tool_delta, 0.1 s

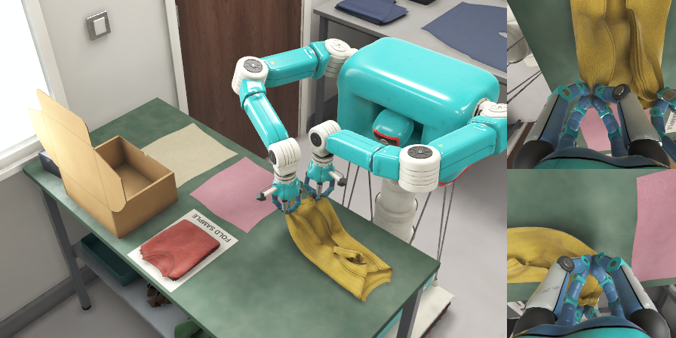R 64 1157 1189, 4 100 4, 15 -4 99, 1, tips 0 -6 123, 5 0 122, 0 9 118, -8 0 123. L 160 1152 1243, -4 100 -3, -16 -4 -99, 3, tips 0 9 123, 9 0 123, 0 -7 122, -9 0 118. Base. Camera 1257, -2 64 76, 100 3 0

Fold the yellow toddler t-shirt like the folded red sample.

R500500500500500500499t500531472i463500458m500471474r541500456 L500500500500500500497t500469474i459500457m500538459r529500474 B501500503
